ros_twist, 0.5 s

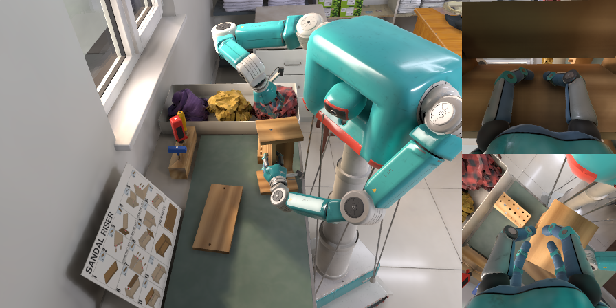R 220 -217 351, -44 -5 -90, 50 82 -29, 32, tips 0 -15 123, 16 0 123, 0 30 128, -30 0 128. L 255 -182 157, -31 -95 1, -67 20 -72, 19, tips 0 18 121, 19 0 122, 0 -14 122, -13 0 122. Base. Camera 755 663 1090, -27 -68 -68, -90 43 -7

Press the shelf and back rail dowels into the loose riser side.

right_twist: {linear: {x: 0.033, y: -0.217, z: -0.059}, angular: {x: 0.16, y: 0.10, z: -0.06}}
right_gripper: {position: 0.018}
right_thumb: {thumb_x: 0.000, thumb_y: 0.000, thumb_z: 0.000}
right_index: {index_x: 0.000, index_y: 0.000, index_z: 0.000}
right_middle: {middle_x: 0.000, middle_y: -0.009, middle_z: -0.003}
right_ring: {ring_x: 0.007, ring_y: 0.000, ring_z: -0.003}
left_twist: {linear: {x: 0.068, y: 0.020, z: 0.106}, angular: {x: -0.30, y: -0.70, z: 0.03}}
left_gripper: {position: 0.004}
left_thumb: {thumb_x: 0.000, thumb_y: 0.000, thumb_z: 0.000}
left_index: {index_x: 0.000, index_y: 0.000, index_z: 0.000}
left_middle: {middle_x: 0.000, middle_y: 0.000, middle_z: 0.000}
left_ring: {ring_x: 0.000, ring_y: 0.000, ring_z: 0.000}
cmd_vel: {linear: {x: 0.000, y: 0.000}, angular: {z: 0.000}}
